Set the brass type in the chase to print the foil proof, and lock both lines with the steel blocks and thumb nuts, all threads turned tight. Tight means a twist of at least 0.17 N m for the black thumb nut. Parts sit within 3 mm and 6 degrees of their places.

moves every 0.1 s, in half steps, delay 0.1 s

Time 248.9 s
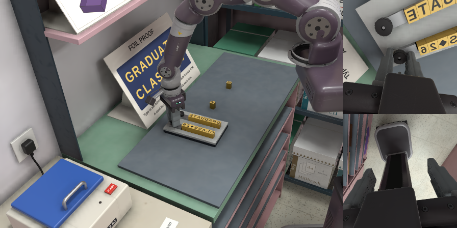C538 R662662526501600499600499497094e674541501 L489722516501600500527500404024e520602506

L504498498500556500510
L502498499500528500506
L501496497500506500500
L502496499500482500500
L502498499500458500500
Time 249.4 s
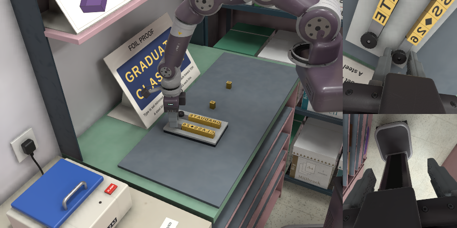C538 R662662526500600499600499497094e674541501 L489721516501600500494500400030e520602506

L500498500500426500500
L500498500500398500500
L502498499500386500500
L502498499500382500500
L502498499500384500500
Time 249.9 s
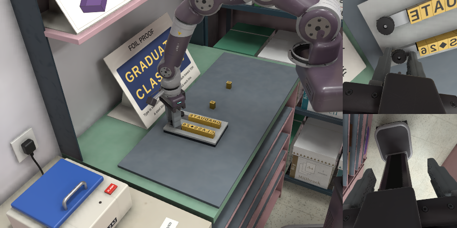C538 R662662526500600499600499497094e674541501 L489722516501600500562500421031e520602506

L502498499500384500500
L502498499500382500500
L502498499500384500500
L502498499500382500500
L502498499500382500500
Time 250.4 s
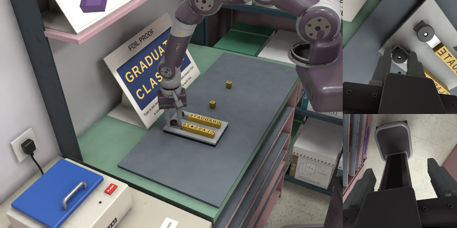C538 R662662526500600499600499497094e674541501 L489722516500600500595500530031e520602506

L502498499500382500500
L503498501500384500500
L503498501501382502500
L502498499501384502500
L502496499502384499500
